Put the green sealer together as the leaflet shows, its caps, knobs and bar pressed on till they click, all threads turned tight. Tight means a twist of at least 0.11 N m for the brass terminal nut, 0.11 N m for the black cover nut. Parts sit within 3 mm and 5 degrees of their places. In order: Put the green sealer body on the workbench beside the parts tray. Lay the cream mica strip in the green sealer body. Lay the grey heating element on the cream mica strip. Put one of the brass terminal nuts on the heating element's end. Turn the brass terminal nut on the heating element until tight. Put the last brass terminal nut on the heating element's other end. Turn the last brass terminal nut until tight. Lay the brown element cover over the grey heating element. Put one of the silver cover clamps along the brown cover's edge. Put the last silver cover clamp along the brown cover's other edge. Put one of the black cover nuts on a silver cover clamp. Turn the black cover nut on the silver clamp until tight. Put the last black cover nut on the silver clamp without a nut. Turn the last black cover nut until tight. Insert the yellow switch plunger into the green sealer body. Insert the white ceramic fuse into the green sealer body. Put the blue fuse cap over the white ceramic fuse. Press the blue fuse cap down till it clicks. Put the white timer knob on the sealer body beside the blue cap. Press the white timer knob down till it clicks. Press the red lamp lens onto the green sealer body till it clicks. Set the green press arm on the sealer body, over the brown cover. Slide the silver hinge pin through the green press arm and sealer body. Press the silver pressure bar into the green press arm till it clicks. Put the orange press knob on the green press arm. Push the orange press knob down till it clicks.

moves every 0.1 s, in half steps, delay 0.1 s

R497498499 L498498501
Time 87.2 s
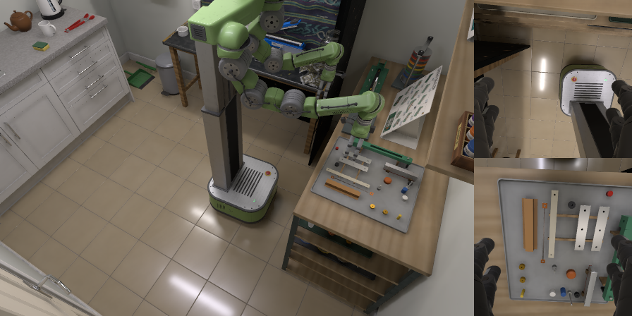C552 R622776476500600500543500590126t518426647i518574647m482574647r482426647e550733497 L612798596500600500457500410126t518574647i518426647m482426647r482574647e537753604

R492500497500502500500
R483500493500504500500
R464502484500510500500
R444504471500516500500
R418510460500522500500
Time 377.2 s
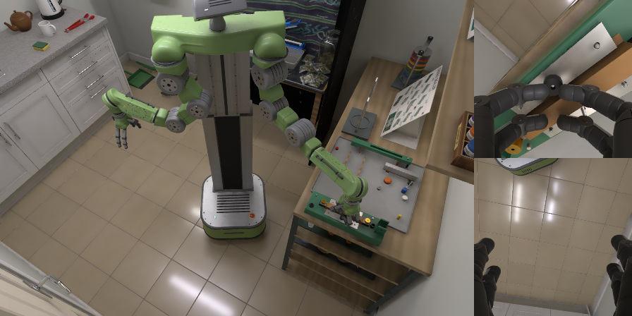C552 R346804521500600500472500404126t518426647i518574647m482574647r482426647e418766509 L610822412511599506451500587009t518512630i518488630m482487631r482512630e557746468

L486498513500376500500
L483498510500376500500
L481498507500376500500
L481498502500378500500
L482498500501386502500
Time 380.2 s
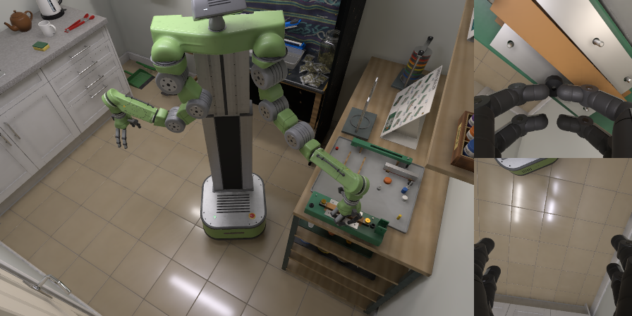C552 R346804521500600500472500404126t518426647i518574647m482574647r482426647e418766509 L606822404500599488600500500007t519511630i518488630m482487631r482512630e557755471

L482514509498626501500t500506504i500496504
L484514512498626501500
L487514515500626500500
L490512516501616502500t499505504i500495504
L493504512501576502500
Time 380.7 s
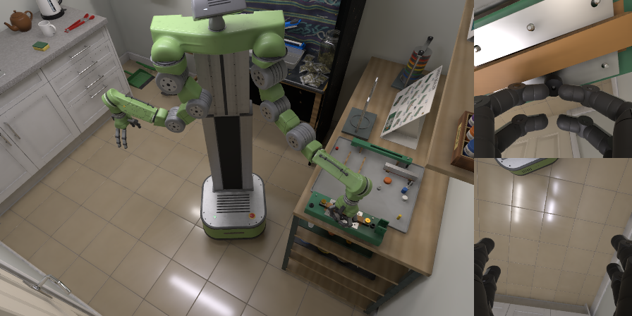C552 R346804521500600500472500404126t518426647i518574647m482574647r482426647e418766509 L602822407490599496541500409009t518513631i518488631m482487631r482512630e559756469

L498494505499524503500t500505504
L503494496499458503500
L506498490499408503500
L511498490498382501500t500497498i500502498
L514496491500378500500t500496497i500503497
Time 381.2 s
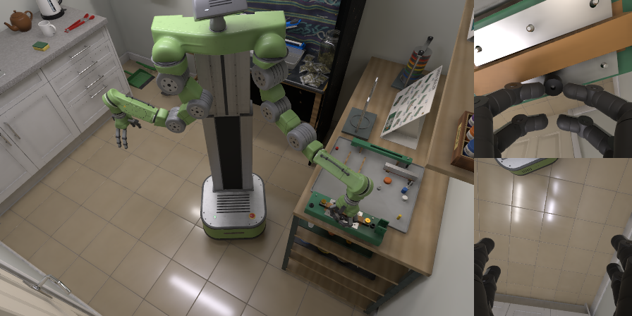C552 R346804520500600500472500404126t518426647i518574647m482574647r482426647e418766509 L604822405493599490585500447015t518516633i518485633m482487631r482512630e558755471

L515498495500376500500t500496497i500504497
L516498497500376500500
L517500503500376500500t500499499
L519498507500378500500
L514500511500378500500
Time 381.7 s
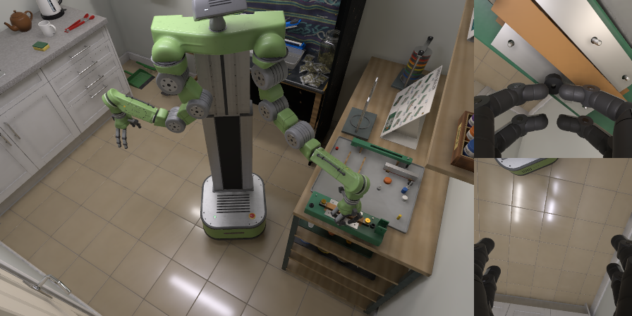C552 R346804520500600500472500404126t518426647i518574647m482574647r482426647e418766509 L608822405505599489591500542009t518513631i518488631m482487631r482512630e556754472

L513498514500376500500
L510498517500376500500
L509498518500378500500
L502498519500378500500
L499498521500376500500
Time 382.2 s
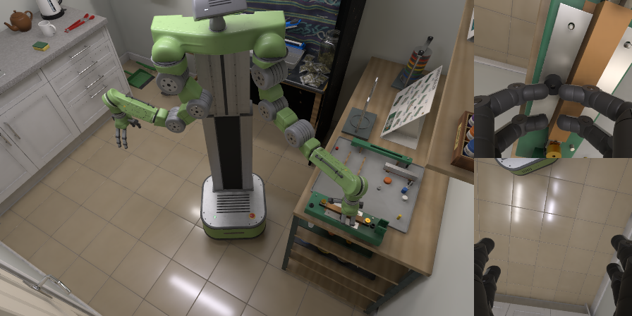C552 R346804521500600500472500404126t518426647i518574647m482574647r482426647e418766509 L611822409512599500504500600009t518513631i518488631m482487631r482512630e556749470

L494500520500376500500
L491498518500376500500
L487498515500378500500
L486498513500376500500
L485498510500376500500
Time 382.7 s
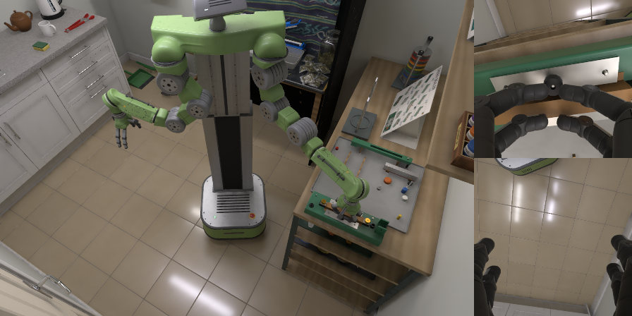C552 R346804521500600500472500404126t518426647i518574647m482574647r482426647e418766509 L608822413506599511412500548009t518513631i518488631m482487631r482512630e559743467

L481498507500376500500
L481498502501376502500
L482498500501386502500
L488498499500426500500
hold
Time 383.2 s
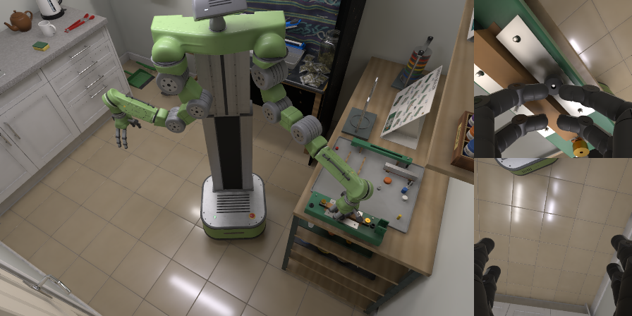C552 R346804521500600500472500404126t518426647i518574647m482574647r482426647e418766509 L604822413494599511411500455009t518513631i518488631m482487631r482512630e561739465

hold
L499498503500500500500
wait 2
L501510502
L501520502498508501500
L506516504498548501500
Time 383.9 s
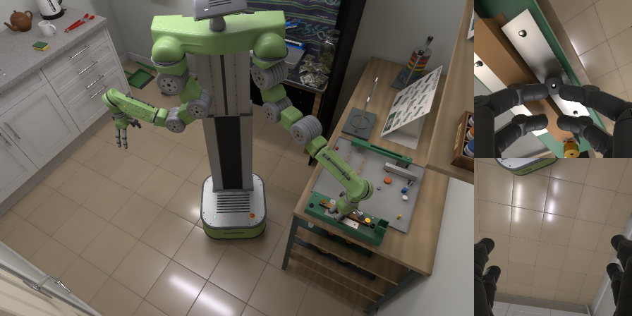C552 R346804521500600500472500404126t518426647i518574647m482574647r482426647e418766509 L604823413495599511411500455007t518512629i518489629m482487631r482512630e561740465

L512514506500594500500i500499501
L515514504502620499500t500501502i500499502
L516512501502624499500i500498502
L516512497503624501500t500501503
L514512493503626501500i500498503
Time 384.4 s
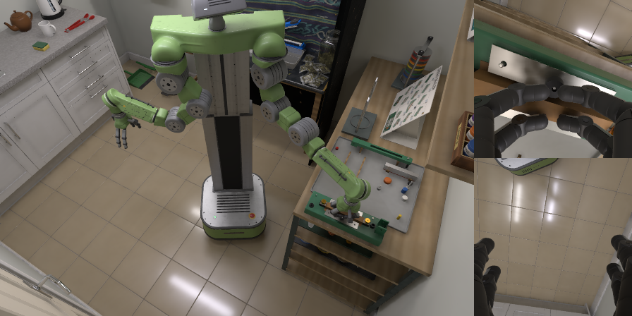C552 R346804521500600500472500404126t518426647i518574647m482574647r482426647e418766509 L608823413505599510407501537007t518512629i518488629m482487631r482512630e559746467

L511512490502626499500t500502503
L508512489501624497500
L505514487501624497500t500503504i500497503
L502514486504626498500
L498514486504626498500
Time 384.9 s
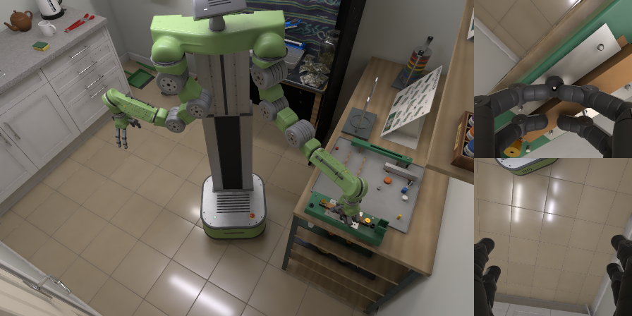C552 R346804521500600500472500404126t518426647i518574647m482574647r482426647e418766509 L610823409512599500492501600007t518511629i518488630m482487631r482512630e557751470

L495514485502624499500i500497503
L491514486499624498500t500504504i500497504
L489514490499624498500
L486514494499626498500t500505505
L483514497500626500500i500496504
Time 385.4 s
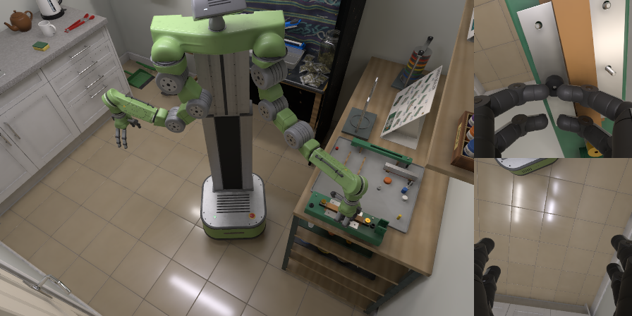C552 R346804521500600500472500404126t518426647i518574647m482574647r482426647e418766509 L608823405506599490585500553007t518511630i518488630m482487631r482512630e557755471

L483514502500624500500
L482516504500624500500
L484516508500624500500t500506504
L484516512498626501500
L487516515498626501500
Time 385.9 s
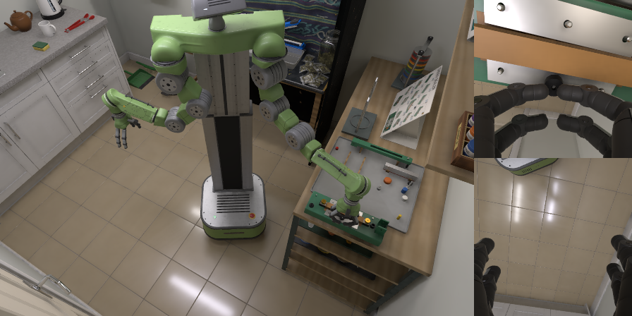C552 R346805521500600500472500404126t518426647i518574647m482574647r482426647e418766509 L603822405493599491579500439008t518512631i518487631m482487631r482512630e559756470

L490514516499618503500t500506504
L494504512501576502500
L498496505499524503500
L503496496499458503500
L507498492499408503500
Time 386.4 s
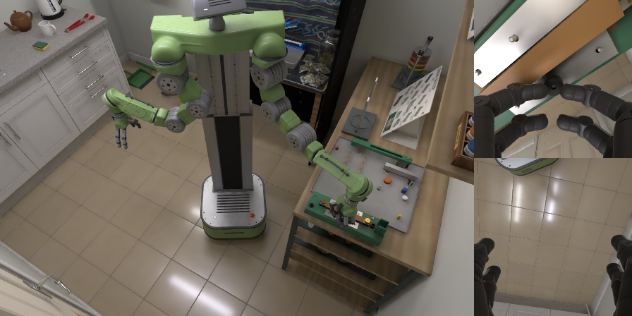C552 R346804520500600500472500404126t518426647i518574647m482574647r482426647e418766509 L602822407489599495539500408014t519516633i518486633m482487631r482512630e559755470

L511498490500382500500t500497498i500498501
L512498492500378500500t500495496i500499500
L513500494500376500500
L516500497498376501500i500500499
L519500502500376500500i500502498
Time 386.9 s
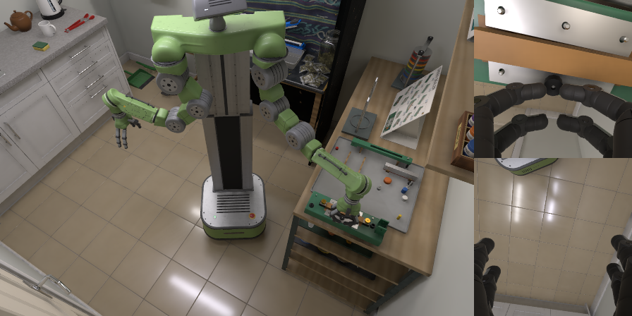C552 R346804521500600500472500404126t518426647i518574647m482574647r482426647e418766509 L605822405499599488599500488011t518513631i518485633m482487631r482512630e557755471

L519498507500378500500
L516498510500378500500
L513498514500378500500
L510498517500376500500
L507498519500376500500
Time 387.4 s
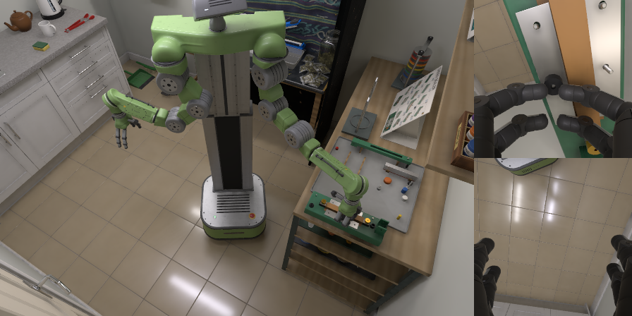C552 R346804521500600500472500404126t518426647i518574647m482574647r482426647e418766509 L610822407510599494556500583009t518513630i518487631m482487631r482512630e556752471

L502498519500376500500
L500498518500376500500
L494500520500378500500
L492498520500378500500
L488498517500376500500
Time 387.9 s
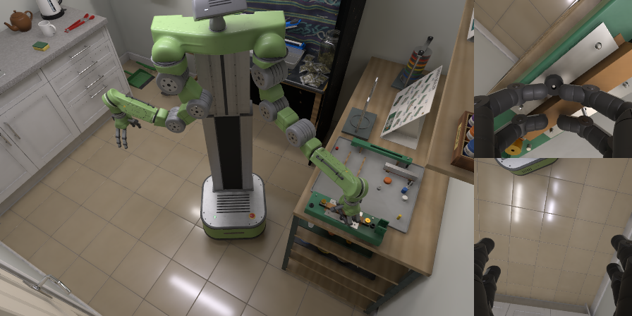C552 R346804520500600500472500404126t518426647i518574647m482574647r482426647e418766509 L610822412510599506451500587009t518513630i518487631m482487631r482512630e557746468

L486498513500376500500
L483498510500376500500
L481498507500376500500
L481498502500376500500
L482498500501386502500
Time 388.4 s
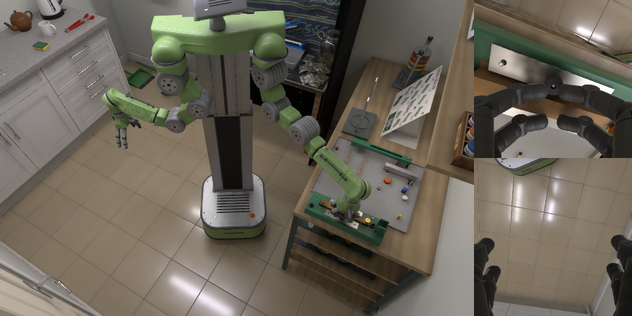C552 R346804521500600500472500404126t518426647i518574647m482574647r482426647e418766509 L606822414500599512400500495009t518513630i518487631m482487631r482512630e560739465

L488498499501426502500
L496500500500470500500
hold
hold
L499508503
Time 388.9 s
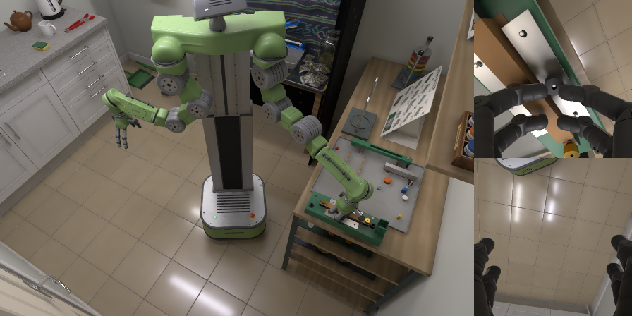C552 R346804521500600500472500404126t518426647i518574647m482574647r482426647e418766509 L604822413494599511412500453009t518513630i518487631m482487631r482512630e561739465

L499516503500508500500
L506514504500550500500
L512514506500594500500
L515512504500618500500t500501502
L516512501503624501500i500499502
